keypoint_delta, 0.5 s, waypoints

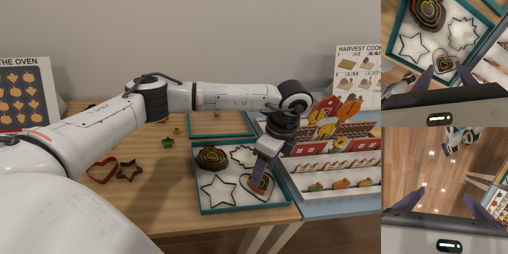R 431 205 -147, 0 100 0, -27 0 96, 128. L 212 465 340, 0 100 0, 70 0 71, 72. Base. Head 40 40. Camera 528, 0 64 77, 100 0 0

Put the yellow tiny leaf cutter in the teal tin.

R500500500 L345487563463504513483495497 B500500500 E500500
